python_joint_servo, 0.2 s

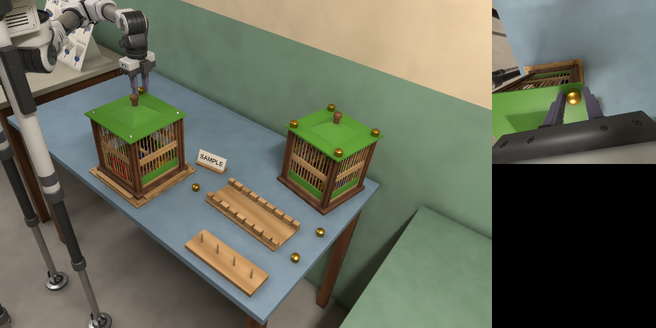R joints -39 92 75 142 77 98 160, 484 -155 248, 0 0 -100, 100 9 0, 33. Torso joints 675. Base. Camera -223 -1129 889, 63 46 -63, 63 -77 7
arm.servo_j([-0.672, 1.604, 1.311, 2.484, 1.340, 1.703, 2.796])
arm.gripper.move(0.033)
torso.move(0.675)
base.move(0.000, 0.000, 0.000)

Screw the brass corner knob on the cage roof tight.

arm.servo_j([-0.678, 1.619, 1.316, 2.486, 1.339, 1.686, 2.654])
arm.gripper.move(0.039)
